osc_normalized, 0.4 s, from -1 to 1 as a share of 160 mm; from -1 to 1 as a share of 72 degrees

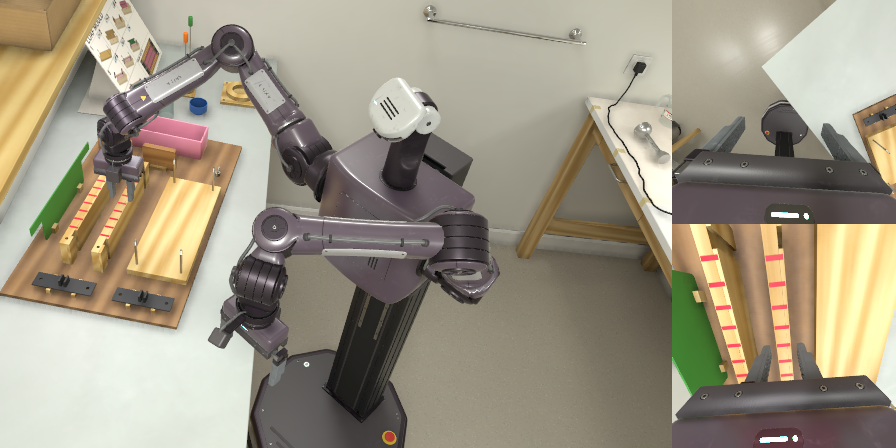R 317 -613 117, 0 0 -100, -57 82 0, 36. L 510 52 327, 0 0 -100, 0 -100 0, 110. Base. Camera 990 458 1280, -61 -38 -69, -65 74 17

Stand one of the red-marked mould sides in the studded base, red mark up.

[0.003, 0.009, -0.039, 0.000, 0.000, 0.000, 0.34, 0.000, 0.000, 0.000, 0.000, 0.000, 0.000, -1.00, 0.000, 0.000, 0.000]
